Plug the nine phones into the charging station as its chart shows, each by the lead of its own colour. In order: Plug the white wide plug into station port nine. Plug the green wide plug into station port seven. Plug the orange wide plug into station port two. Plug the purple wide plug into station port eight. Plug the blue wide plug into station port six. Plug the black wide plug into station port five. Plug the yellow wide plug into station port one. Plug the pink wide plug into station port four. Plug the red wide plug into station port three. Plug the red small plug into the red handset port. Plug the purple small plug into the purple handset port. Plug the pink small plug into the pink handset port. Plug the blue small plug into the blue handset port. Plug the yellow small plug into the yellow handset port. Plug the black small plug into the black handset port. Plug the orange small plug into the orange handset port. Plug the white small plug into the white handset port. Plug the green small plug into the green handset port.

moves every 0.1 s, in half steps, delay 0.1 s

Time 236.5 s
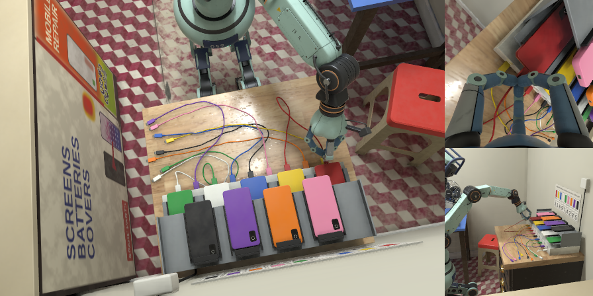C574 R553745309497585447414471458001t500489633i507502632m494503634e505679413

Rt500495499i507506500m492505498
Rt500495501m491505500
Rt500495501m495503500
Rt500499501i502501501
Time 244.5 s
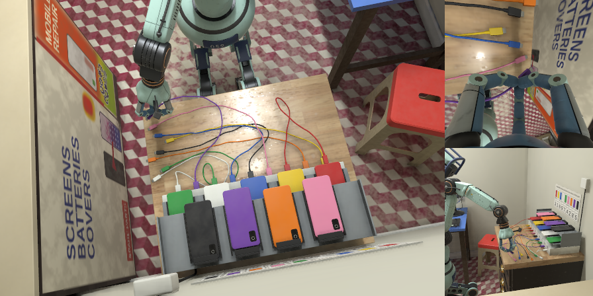C574 R434749349476595478406484531000t500490632i506503630m493505632e478660440

R552434476497476505500
R558430470497472505500
R562434468497470505500t500505497i495498497m508495494
R566446459495470507500
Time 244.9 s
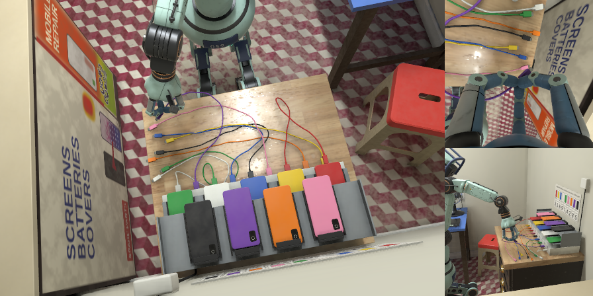C574 R445734343477593471403480513000t500491632i506503630m493505632e480659444

R569460451494470505500t500506496i494497496m509494493
R572476443493470503500
R572490441493470503500
R572498436493472503500
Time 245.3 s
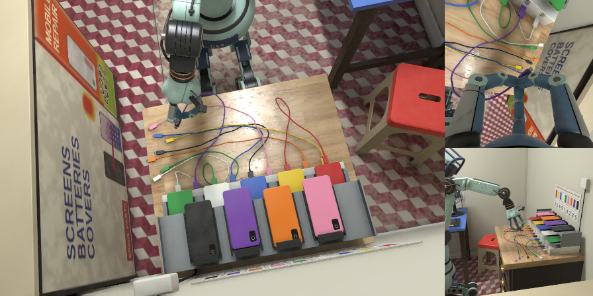C574 R459726333480591464403477494000t500491632i506503630m493505633e480659442

R572502436493472503500
R572502436493472503500
R570502437493472503500
R567506437493472503500
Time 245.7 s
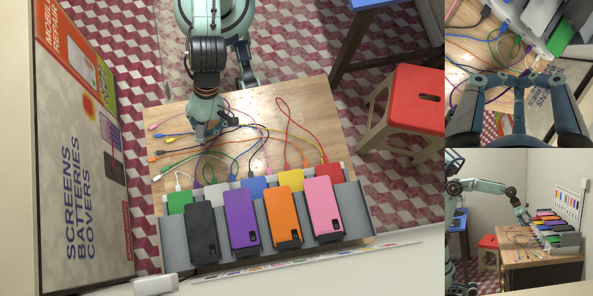C574 R477726317487589456408473472000t500491632i506503630m493505633e481664430

R561510438493472503500
R543518440492472501500
R526526443493474500500
R515520452496484499500
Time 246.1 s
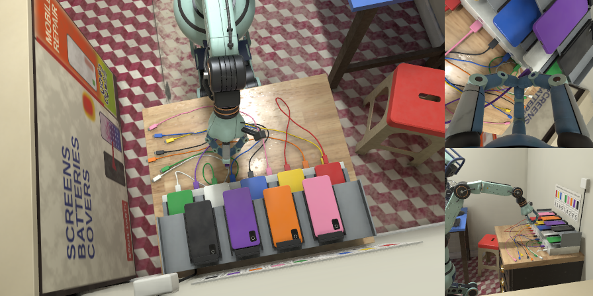C574 R489729303496586450416469455000t500491632i506503630m493505633e483669419

R510512465497492500500
R506504482497496500500t500504497i496499498m507495495
hold
hold
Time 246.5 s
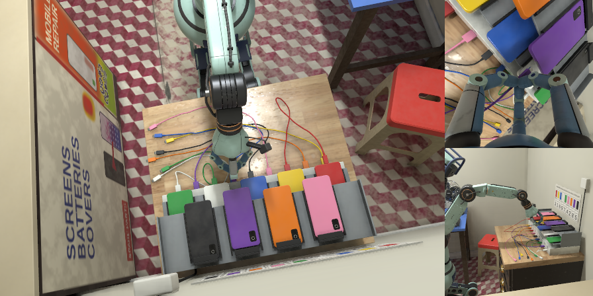C574 R491732296498586448419468450000t500491632i506503630m493505633e483672415

R500500500
hold
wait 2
R500500497499498492500
R500500493498496486500
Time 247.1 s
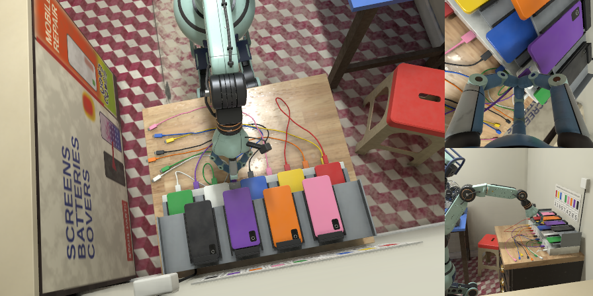C574 R491732296498585448419468450000t500491632i506503630m493505633e483672415

R499498492497496483500
R499498492496496485500
R501500496497498490500
R501500498
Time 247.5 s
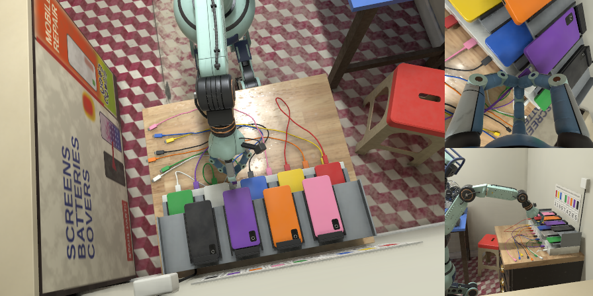C574 R491731295510584446417477449000t500491632i506503630m493505633e481672415

hold
hold
hold
R498502499
hold
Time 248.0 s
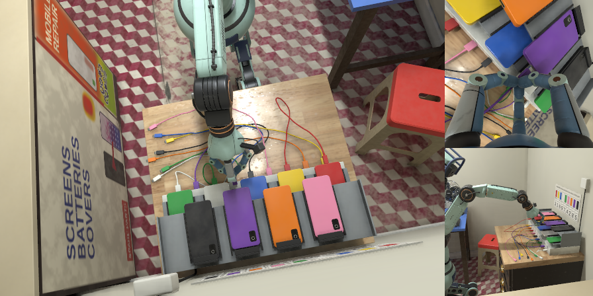C574 R491732294511583446417478449000t500491632i506503630m493505633e481672415

R498502496
R499500494
R501500496
R501500496
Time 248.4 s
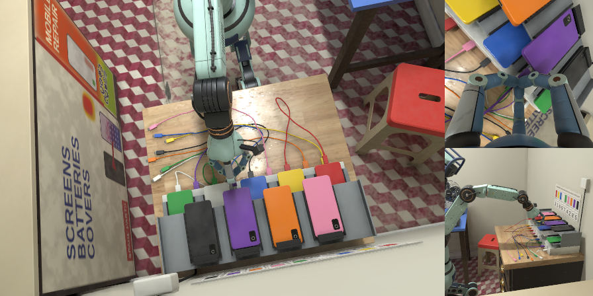C574 R491732294511583446417478449000t500491632i506503631m493505633e481672414

hold
R501500498
hold
hold
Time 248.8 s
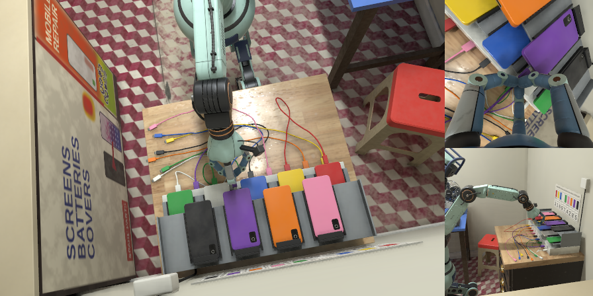C574 R491732293511583446417478449000t500491632i506503631m493505633e481673414

hold
hold
R501500496
R501500491
R503500490
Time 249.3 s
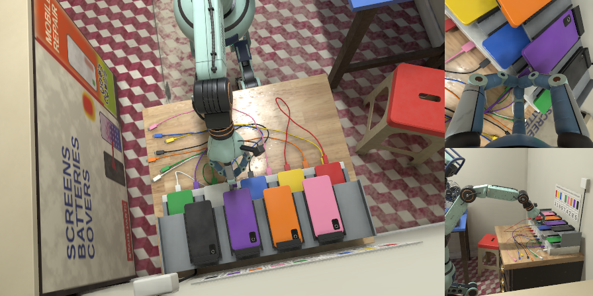C574 R491732293511583446417478449000t500491632i506503631m493505633e481673413

R503500490
R501500491
R501500491
R501500491
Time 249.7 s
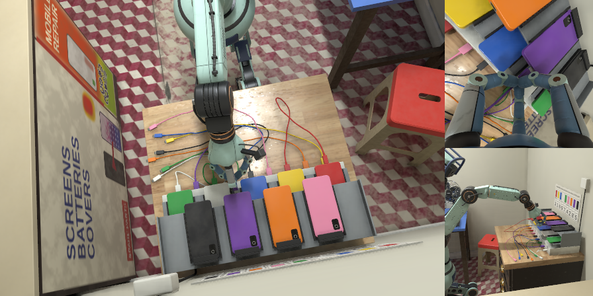C574 R492732291511584446417478449000t500491632i506503631m493505633e482675411

R502500494
R501500496
Rt500506497i495498497m508495494
Rt500506496i494497496m509494493
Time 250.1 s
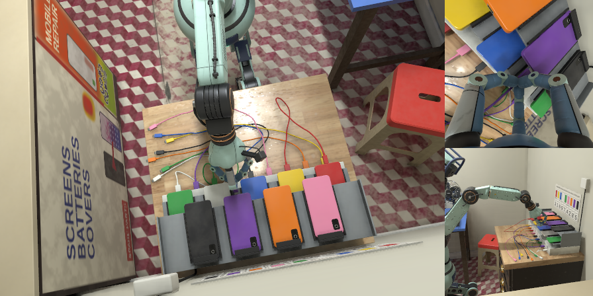C574 R492732290511583446417478449000t500490632i506503630m493504633e482675410

Rt500507496
Ri493497496m510494493
hold
Ri493497495
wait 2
R501502496
R502502494
